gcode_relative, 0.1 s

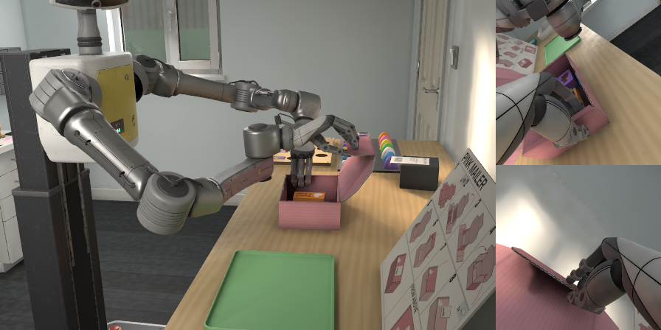R 759 -38 1034, 82 11 -56, 55 7 83, 9, tips 16 35 134, 29 60 137, 7 61 134, -11 59 132. L 615 94 895, 0 0 -100, -4 100 0, 12, tips 16 -35 134, 25 -64 135, 7 -64 135, -11 -64 131. Base. Camera 755 -1296 1347, -20 94 -28, 98 20 -3

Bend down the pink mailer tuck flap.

T1 G91 G1 X-6.0 Y-0.8 Z7.5 A0.0 B0.0 C0.0 S29.3
T1 M100 (thumb) -1.1 -4.7 0.8
T1 M100 (index) -1.9 3.1 -2.0
T1 M100 (middle) 0.0 2.6 0.4
T1 M100 (ring) -0.1 2.4 -0.2
T2 G91 G1 X0.0 Y0.0 Z0.0 A0.0 B0.0 C0.0 S30.9
T2 M100 (thumb) -1.2 2.4 0.1
T2 M100 (index) 0.0 -3.6 -0.1
T2 M100 (middle) 0.0 -3.7 -0.1
T2 M100 (ring) 0.0 -1.7 0.0
